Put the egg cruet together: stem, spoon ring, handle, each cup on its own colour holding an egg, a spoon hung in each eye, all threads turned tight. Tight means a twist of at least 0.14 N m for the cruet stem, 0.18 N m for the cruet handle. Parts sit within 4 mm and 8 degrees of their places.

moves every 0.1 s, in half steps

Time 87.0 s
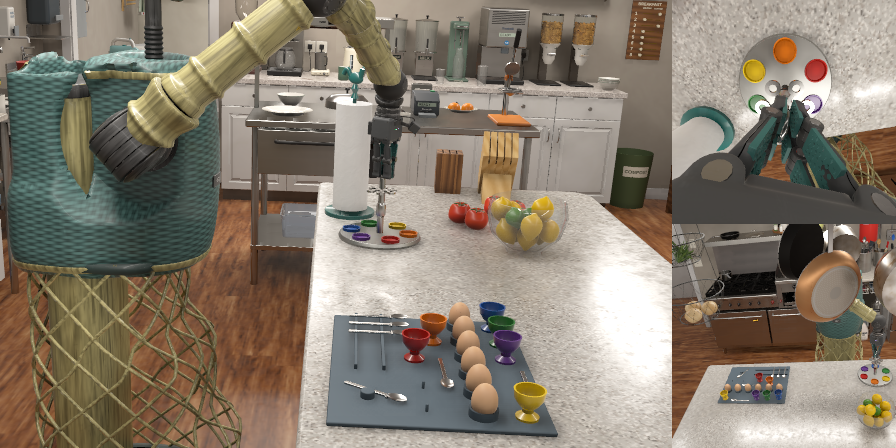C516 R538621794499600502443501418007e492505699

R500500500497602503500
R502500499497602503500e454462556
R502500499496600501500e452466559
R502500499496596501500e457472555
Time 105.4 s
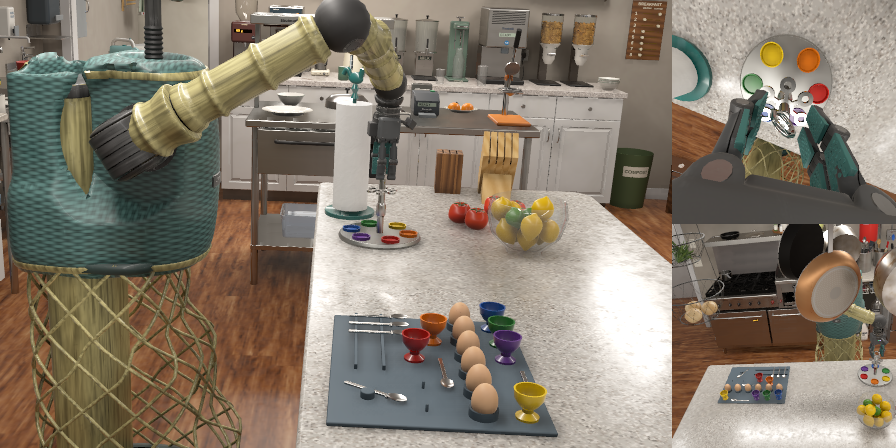C516 R538621794499600502526502403050e505523685

R500502500502392499500e530556475
R500500500502392499500
R498500501503392497500e524550479
R499500503503392497500e523550481
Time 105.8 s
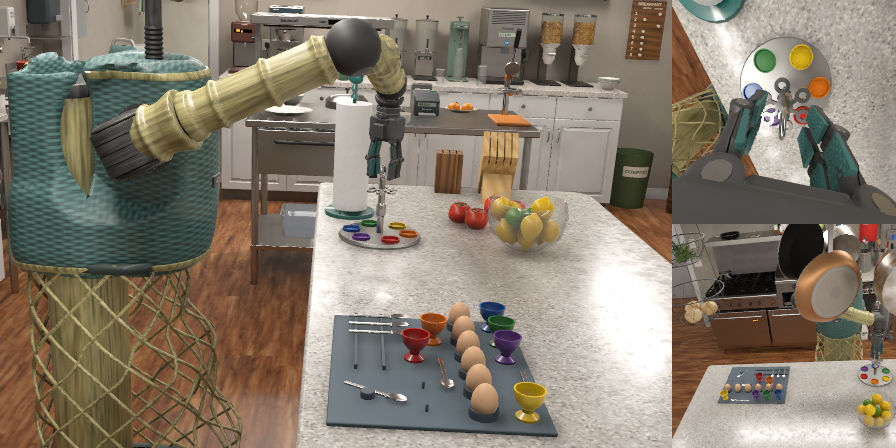C516 R538621794498600502588502453050e511535680

R500502500502392499500e522550484
R500500500502392499500e519546487
R498500501503392497500e516542490
R498500501503394497500e514542491
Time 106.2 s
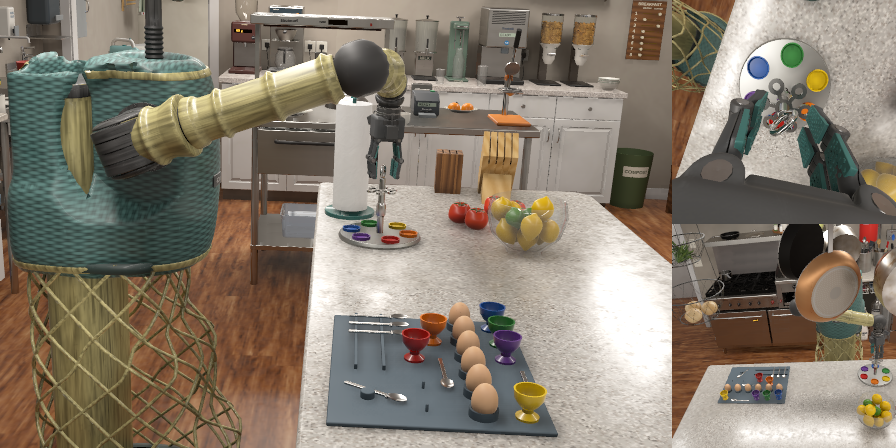C516 R538621794498600502595501531050e515545677

R499500503503396497500
R501500502501394497500e513538494
R500500500501394497500
R500500500502398499500e511536494
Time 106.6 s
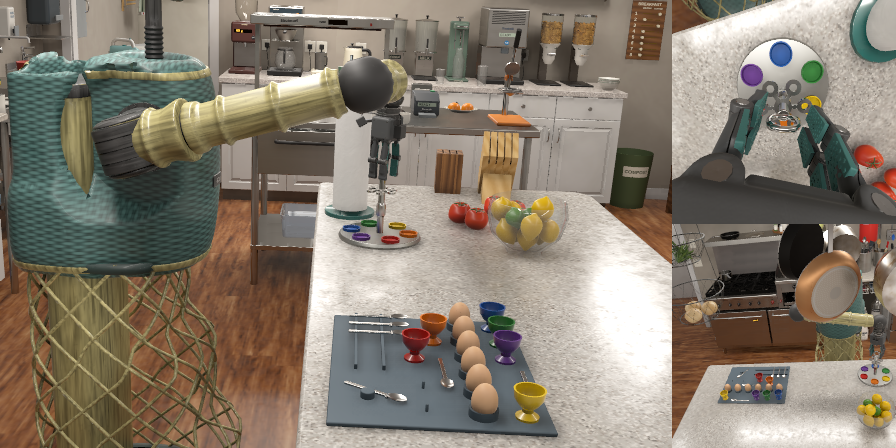C516 R538621794498600502545499589050e518553675

R500500500503398497500e510538492
R500500500503396497500
R500500500501396497500e507530496
R498500501501398497500
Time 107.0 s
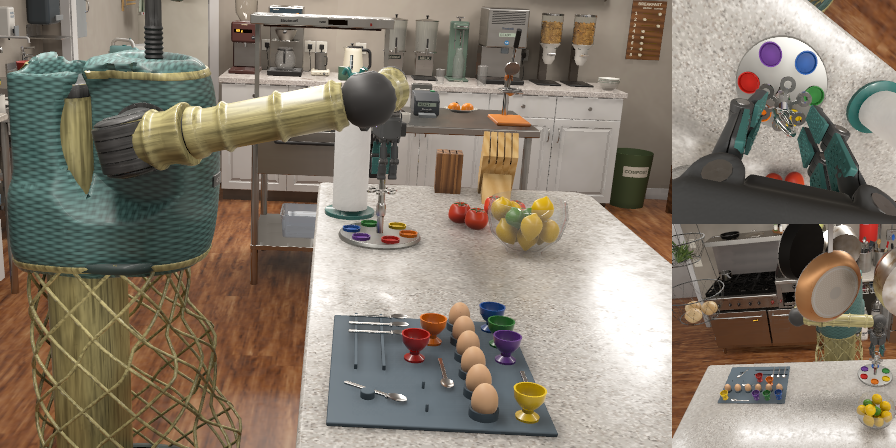C516 R538621794499600502468498595050e519560674

R500502500502408499500e506526498
R500500500502444499500
hold
hold
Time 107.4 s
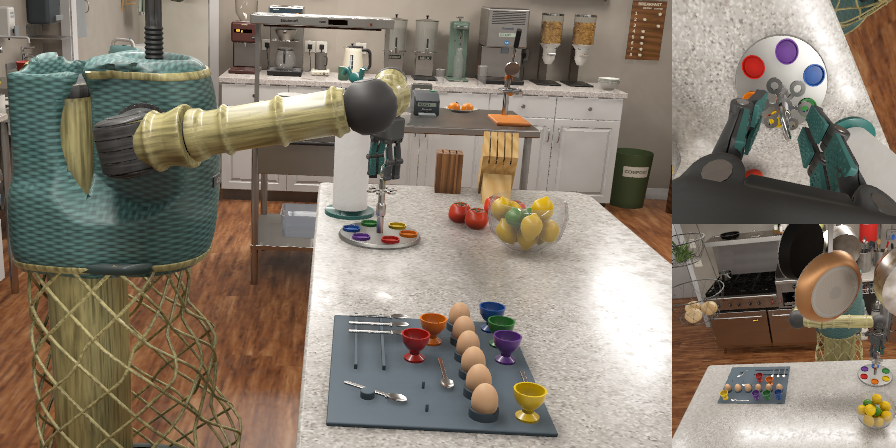C516 R538622794498600502438497578050e520563674

R498498501500500500460
R500498500500500500460
R500500500500500500460
R500500500500500500474
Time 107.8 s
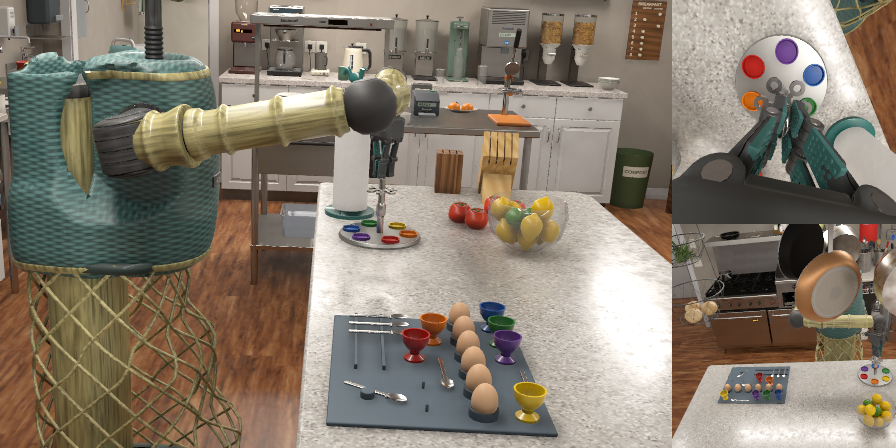C516 R538621794499600502438497578007e520563674

hold
hold
R500500500501510502500
R500500500499548503500e499494503
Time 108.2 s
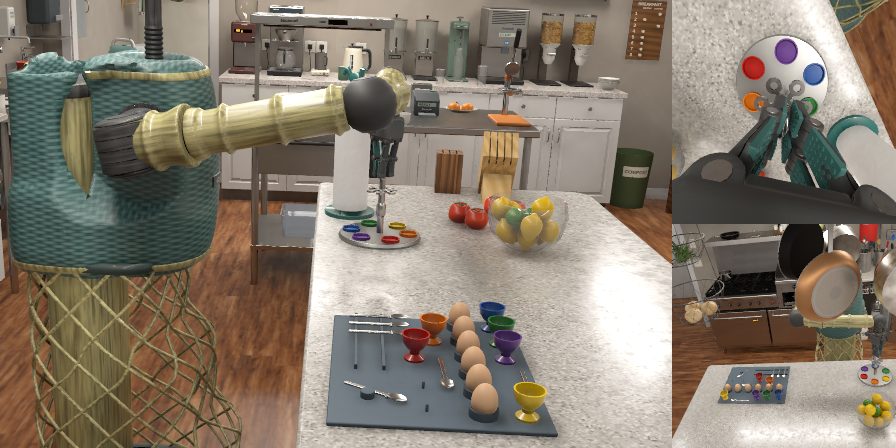C516 R538621794499600502444498583007e520562674

R500500500499586503500e497484503
R500500500499602504500e494476502
R500500500499604504500e494476502
R500500500499604504500
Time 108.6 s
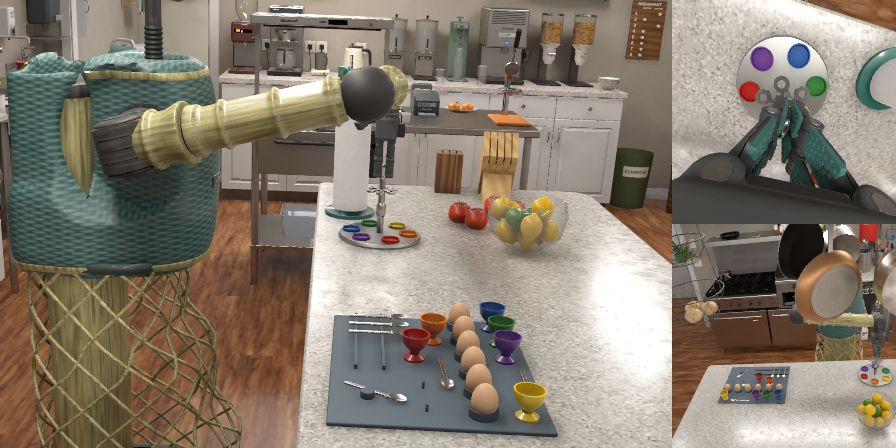C516 R538621794500600501516499599007e519557675

R500500500499604504500e492472503
R498500501499604504500
R501500502499604504500e491472505
R501500502499604504500
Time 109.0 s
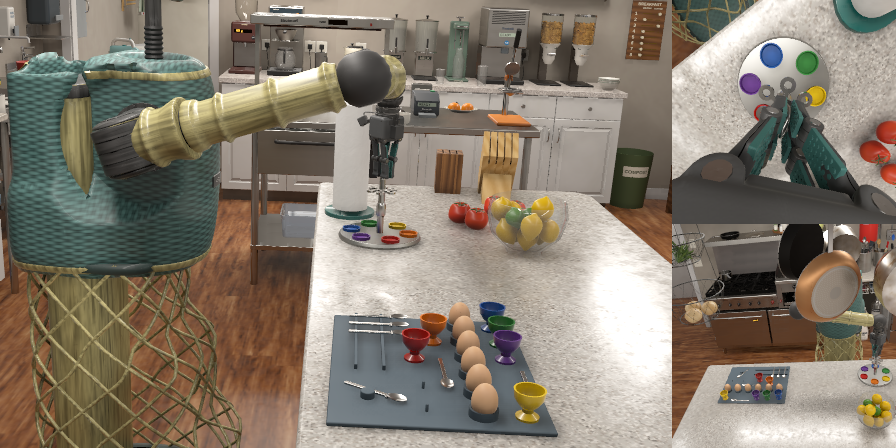C516 R538621794499600501581500559007e517549676

R501500502499604504500e489468506
R501500502499602504500e489470506
R501500502499604504500e488466508
R501500502497606503500e486460513
